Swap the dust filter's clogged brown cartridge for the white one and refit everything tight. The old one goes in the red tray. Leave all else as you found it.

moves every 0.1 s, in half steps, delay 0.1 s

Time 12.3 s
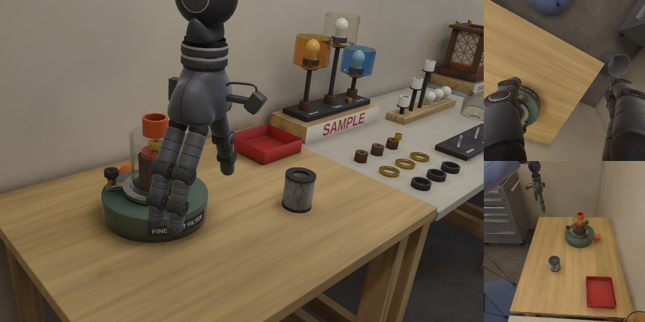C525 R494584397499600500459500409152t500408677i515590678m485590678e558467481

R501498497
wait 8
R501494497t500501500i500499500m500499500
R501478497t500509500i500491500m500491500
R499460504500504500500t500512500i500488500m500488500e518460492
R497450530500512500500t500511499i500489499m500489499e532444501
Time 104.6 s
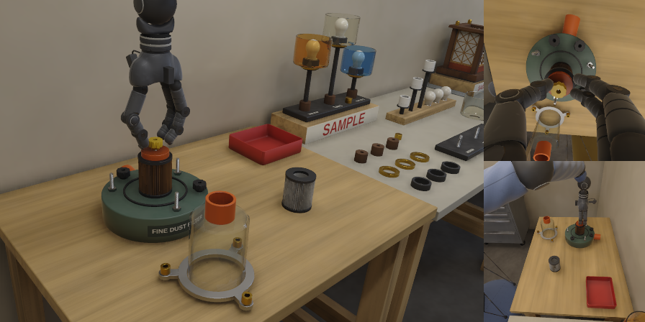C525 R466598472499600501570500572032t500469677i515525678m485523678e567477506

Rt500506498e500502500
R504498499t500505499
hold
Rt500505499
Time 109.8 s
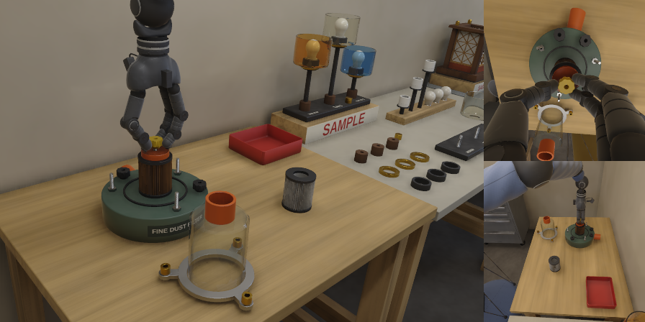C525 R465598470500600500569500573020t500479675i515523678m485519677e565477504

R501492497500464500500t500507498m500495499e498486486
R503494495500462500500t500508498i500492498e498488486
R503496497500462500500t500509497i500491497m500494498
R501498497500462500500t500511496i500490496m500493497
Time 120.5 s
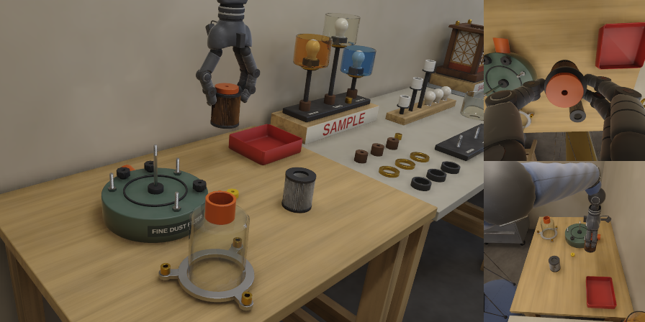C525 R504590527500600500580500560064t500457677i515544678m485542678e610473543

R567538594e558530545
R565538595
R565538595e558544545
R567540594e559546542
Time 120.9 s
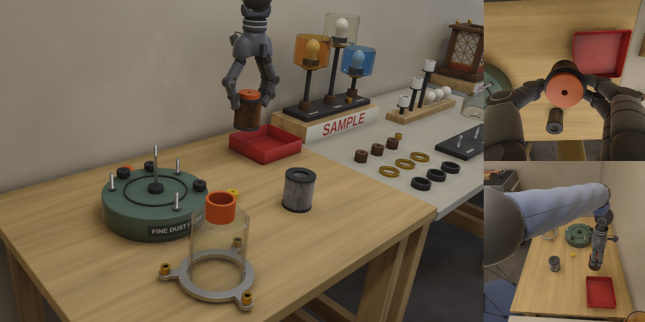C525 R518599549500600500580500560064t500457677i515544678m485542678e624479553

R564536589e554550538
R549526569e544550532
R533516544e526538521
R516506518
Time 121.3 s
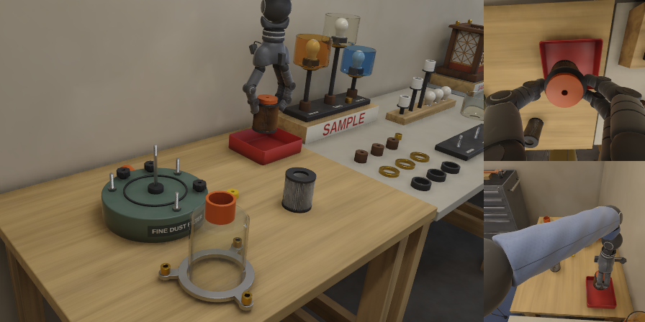C525 R530607566500600500580500560064t500457677i515544678m485542678e635488560

hold
hold
hold
R502514499
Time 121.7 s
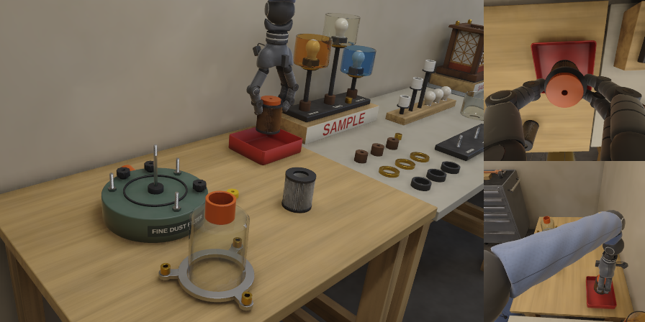C525 R531608568500600500580500560064t500457677i515544678m485542678e636488560

R501534497
R501550497
R501552496
R501540496
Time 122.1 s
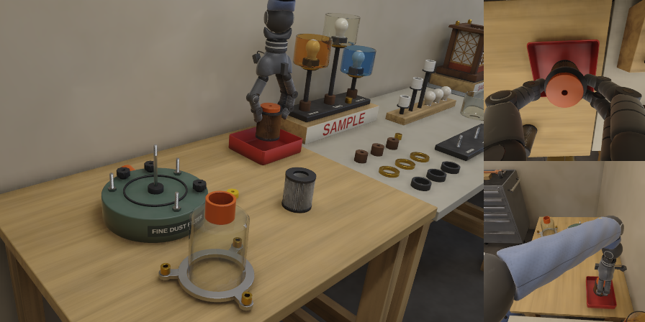C525 R531616568500600500580500560064t500457677i515544678m485542678e634494561

R501526497e495528506
R501514497e498532507
R501510497e498532507
R501502497
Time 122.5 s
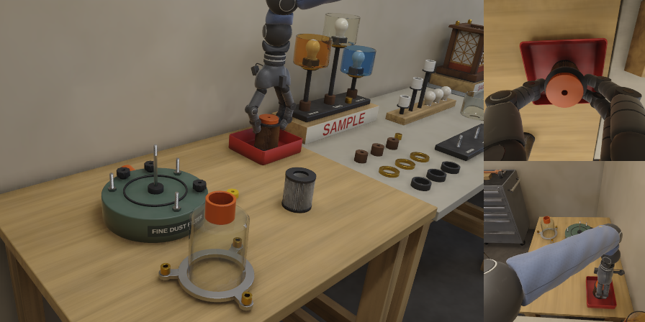C525 R531623568500600500580500560064t500457677i515544678m485542678e634499562

hold
hold
hold
hold
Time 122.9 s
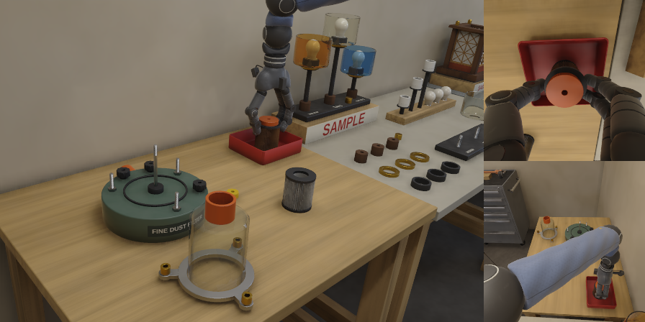C525 R531623568500600500580500560065t500456677i515544678m485543678e634499563

Rt500506499i500495499m500496499
Rt500501500i500499500m500499500
Rt500498500i500502500m500502500
Rt500497500i500503500m500503500
Rt500496500i500504500m500504500
Rt500494500i500506500m500507500
R501498497i500504500
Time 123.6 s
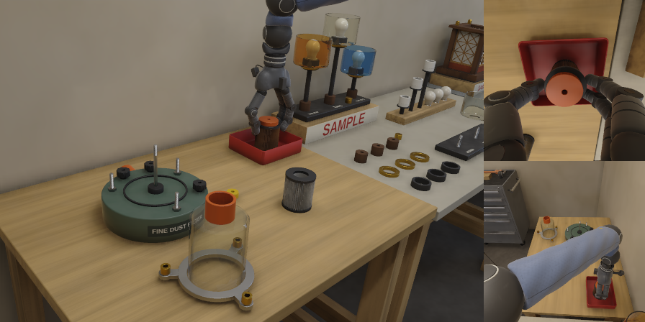C525 R531623568500600500580500560073t500451677i515548678m485547678e634499563

hold
hold
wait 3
R501464497
R501436496
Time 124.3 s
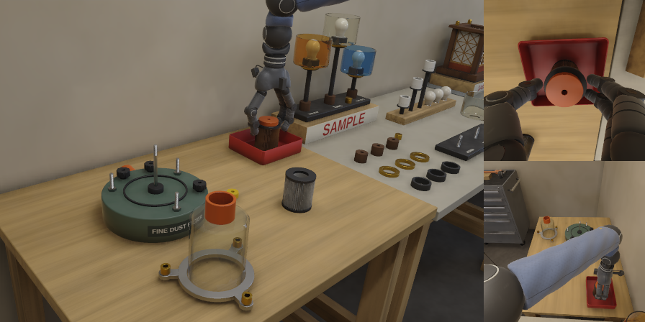C525 R531623568500600500580500560079t500449677i515550678m485550678e634498563

R501438491
R503454484
R506464460
R512468431
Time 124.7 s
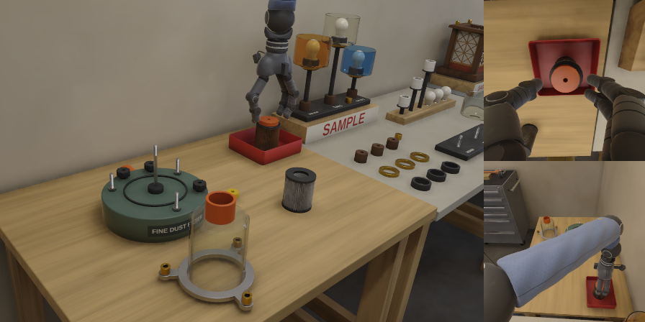C525 R531611566500600501580500560079t500449677i515550678m485550678e637494562

R518480404e506488498
R522492388e499494498
R522498382e496500499
R522502382e489502497
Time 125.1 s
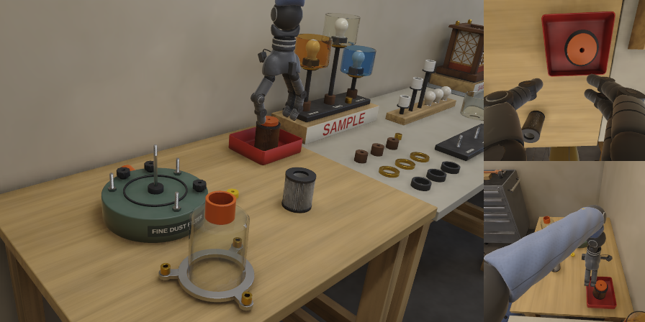C525 R535608545500600501580500560079t500449677i515550678m485550678e638491562

R522504382e484504497
R522504382e477500493
R522506382e472500492
R520506383e465504490
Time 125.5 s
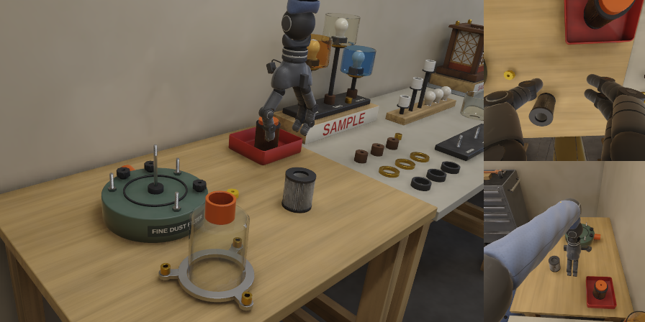C525 R540609520500600501580500560079t500449677i515550678m485550678e633490560

R520506385e460502487
R520506391e457500484
R515502416
R510500445
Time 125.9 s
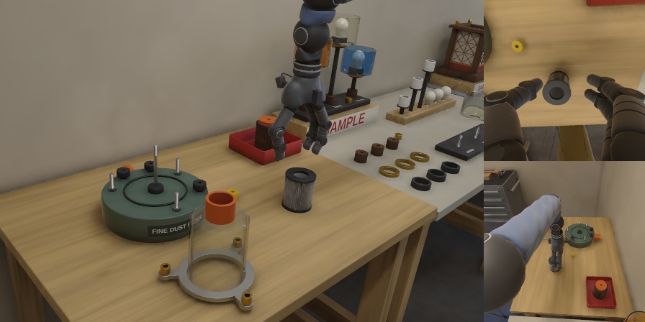C525 R544611496500600501580500560079t500449677i515550678m485550678e624489557

R506500473
hold
hold
hold
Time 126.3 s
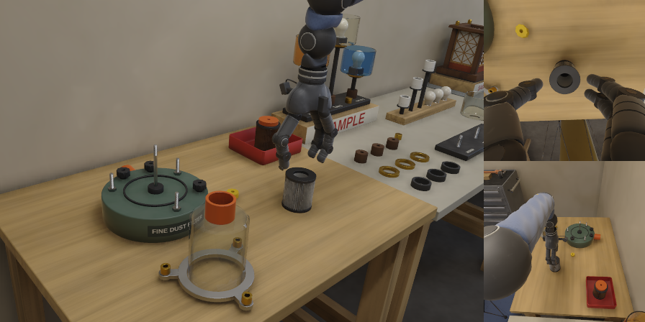C525 R545611491500600500580500560079t500449677i515550678m485550678e623490556

R503512495
R504530492
R506544492
R506548494
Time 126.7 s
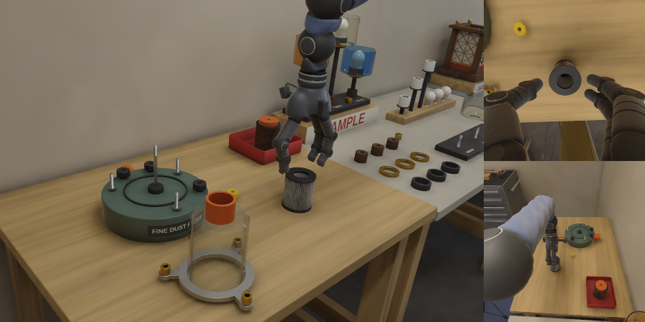C525 R545616490500600500580500560079t500449677i515550678m485550678e621493556

R505540494e492522502
R503524495
R501508497
hold
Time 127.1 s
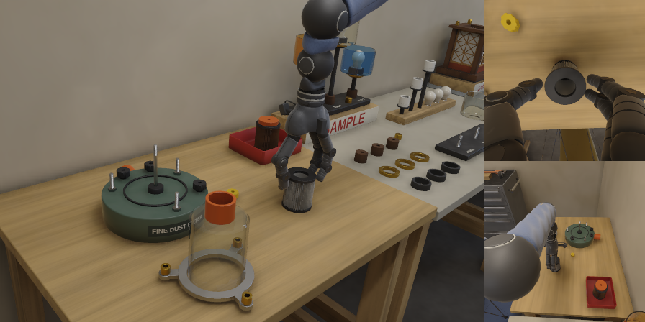C525 R546624490500600500580500560079t500449677i515550678m485550678e619496556

hold
Rt500504500i500496500m500496500
Rt500506500i500495500m500494500
Rt500504500i500497500m500497500
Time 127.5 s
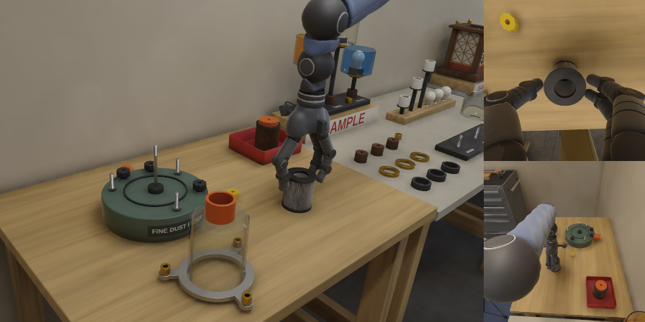C525 R546624490500600500580500560074t500451677i515548678m485548678e619496557

Rt500503500i500497500m500497500
Rt500505500i500495500m500495500
hold
Rt500505500i500495500m500495500
Rt500503499i500498499m500499499
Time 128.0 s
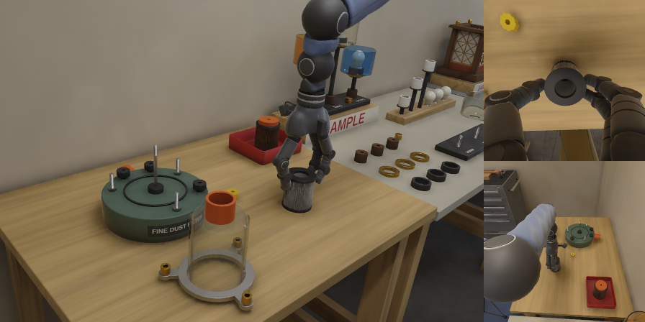C525 R546624490500600500580500560065t500456677i515544679m485543678e619496557

Rt500507499i500495499m500496499
Rt500511498i500491498m500493499
Rt500511498m500492499
Rt500512498i500490499m500491499
hold
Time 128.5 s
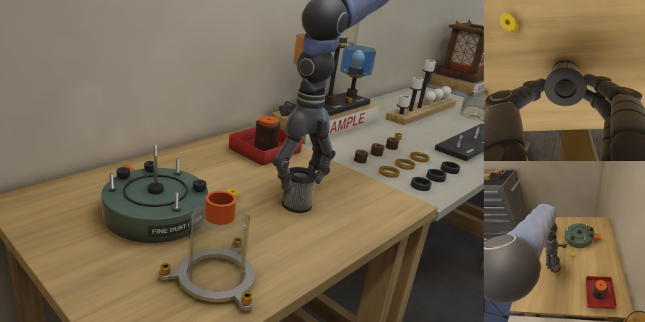C525 R546624490500600500580500560063t500457676i515543678m485542678e619496557

hold
R501484496
R499468496
R483444493
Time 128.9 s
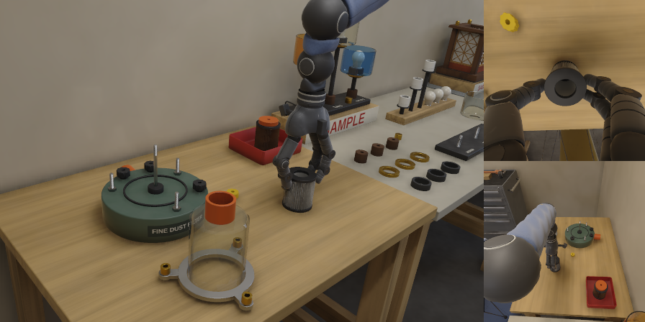C525 R546622490500600500580500560063t500457676i515543678m485542678e620495556

R463424489
R438418482e468454472
R419420477e449452459
R411422476e444458455
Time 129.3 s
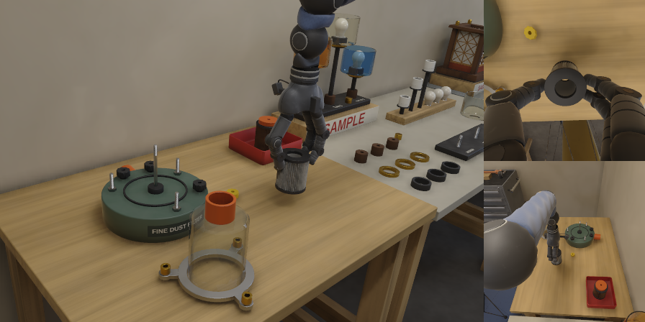C525 R536607487500600500580500560063t500457676i515543678m485542678e613485550

R409422476e443462453
R409422476e445448446
R409424476e447430433
R408424474e447440431
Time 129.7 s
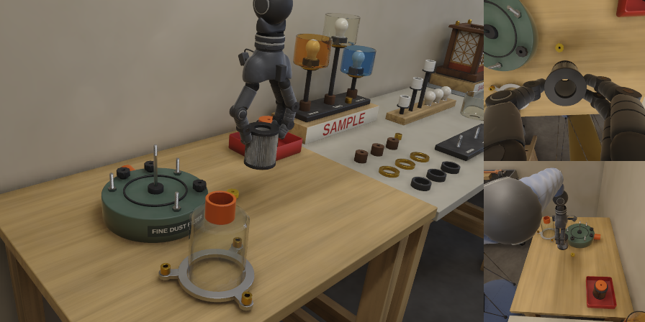C525 R516591483500600500580500560063t500457676i515543678m485542678e601473538

R407424472e447440424
R404434476e445442417
R400442475e439462419
R397462472e428492424
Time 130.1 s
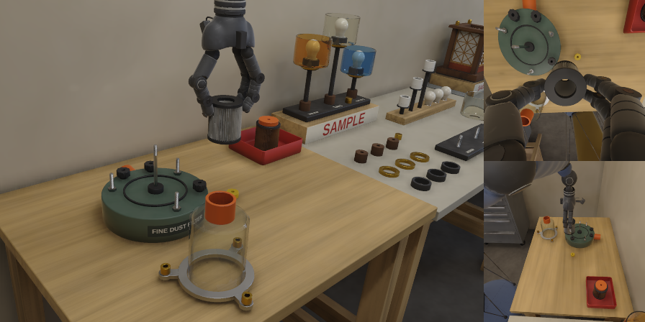C525 R495576478501600500580500560063t500457676i515543678m485542678e589461520

R392482471e419510423
R397504474
R409522476
R440556483
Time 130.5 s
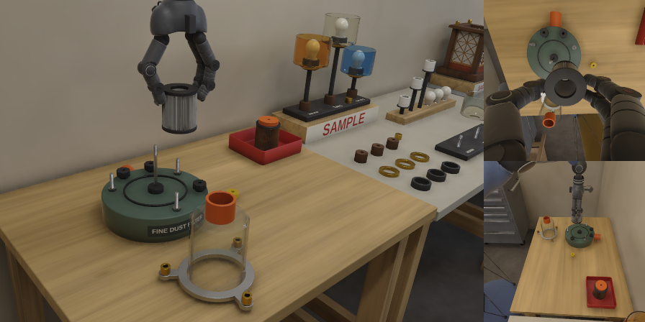C525 R472574472501600500580499560063t500457676i515543678m485542678e572464503

R472586490
R493606498
R502608499e476578522
R504588499e481568519
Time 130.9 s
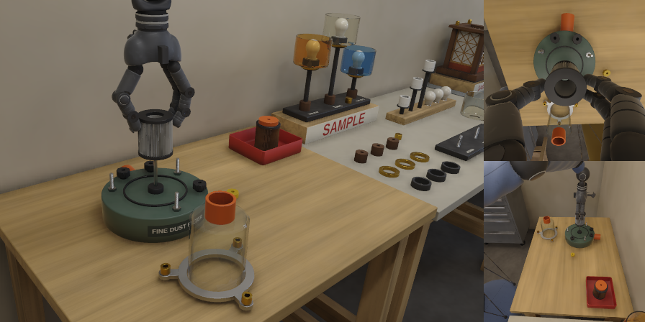C525 R465593471501600500580499560063t500457676i515543678m485542678e565477504

R503556497
R503524495
hold
hold
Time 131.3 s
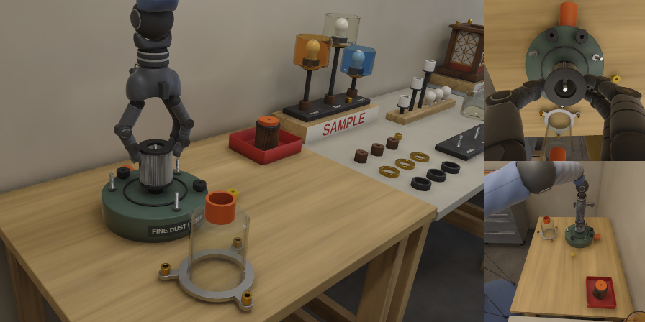C525 R465604471500600500580500560063t500457676i515543678m485542678e564483506

hold
R497504499
R497510499
R499514498
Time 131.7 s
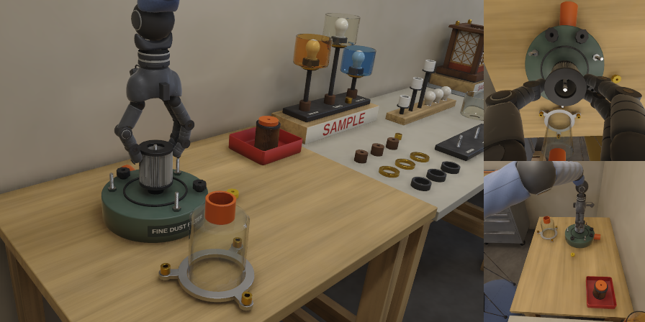C525 R465605471500600500580500560063t500457676i515543678m485542678e564484506

R499512498
R501508497
hold
hold
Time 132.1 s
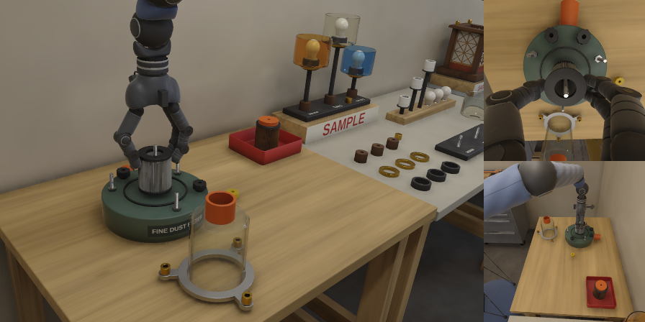C525 R465608471500600500580500560063t500457676i515543678m485542678e563485506

R501496497
hold
R501502497
R501506497t500509499i500493499m500494500
R501506497t500503500i500497500m500498500
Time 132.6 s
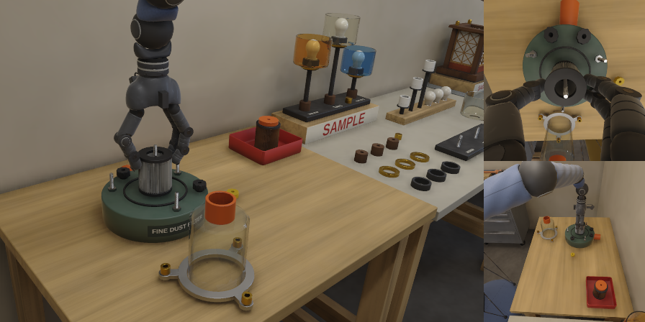C525 R465609471500600500580500560063t500457676i515543678m485542678e563486506

R501500497t500499500i500501500m500501500
Rt500498500i500502500m500502500
Rt500497500i500503500m500503500
Rt500496500i500504500m500504500
Rt500493500i500506500m500506500
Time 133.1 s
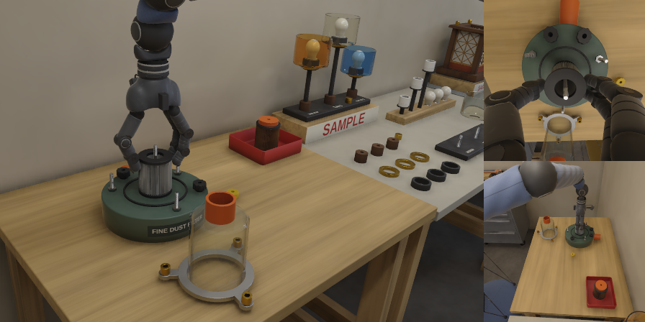C525 R465609471500600500580500560069t500454677i515546678m485545678e563486506

Ri500504500
hold
Rt500499500
hold
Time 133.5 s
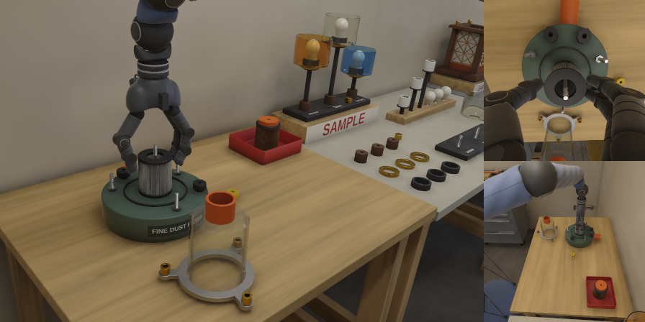C525 R465609471500600500580500560079t500448677i515550678m485550678e563486506

hold
R501466497
R501438497t500504500i500496500m500496500
R502432499t500505500i500495500m500495500
R505446503t500505500m500495500
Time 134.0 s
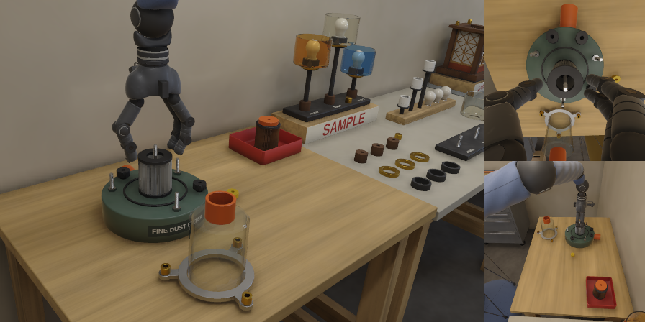C525 R465599471500600500580500560074t500451677i515547678m485547678e565480506

R517454522t500505500i500495500m500495500
R534456548t500501500i500499500m500499500
R553470576t500504500i500497500m500497500
R566488588e558488564
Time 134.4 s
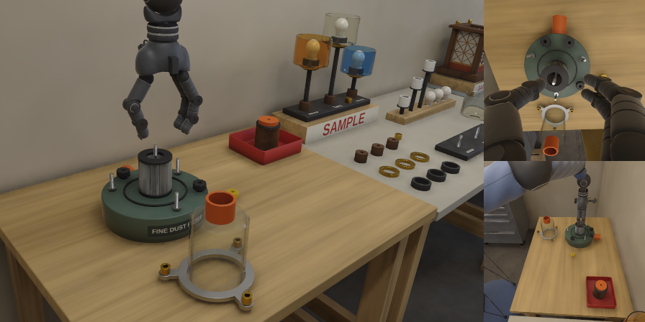C525 R472591481499600500580500560067t500454677i515544678m485544678e574475514

R570502595t500504499i500496499m500497499e563496568
R570508595t500501500i500499500m500499500e563504566
R568512596i500499500e562508564
R567514594e563510560
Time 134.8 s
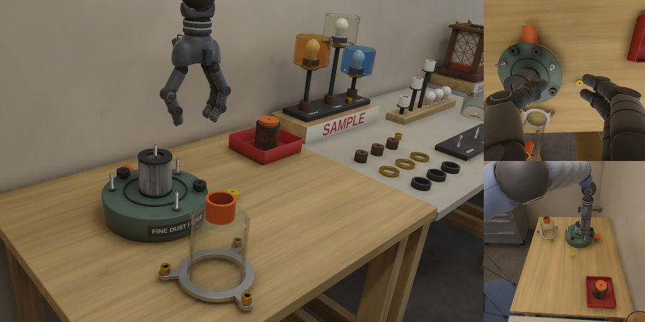C525 R486593503499600500580500560062t500457677i515542678m485542678e589474529

R568518596e562514558
R568518596e564516556
R568516596e564514551
R569518594e563516547
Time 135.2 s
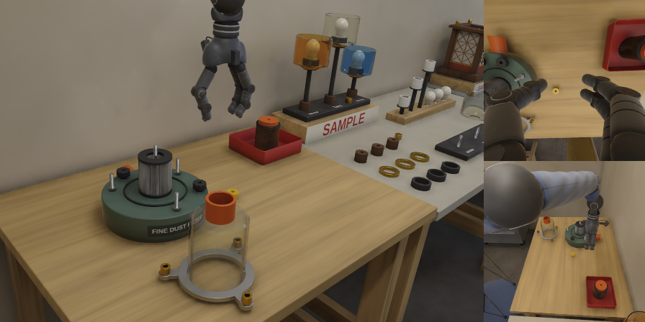C525 R501598525499600500580501560062t500457677i515541678m485542678e605476542

R568518596e562518543
R568518596e566534549
R567518594e567550552
R568518596e564540545
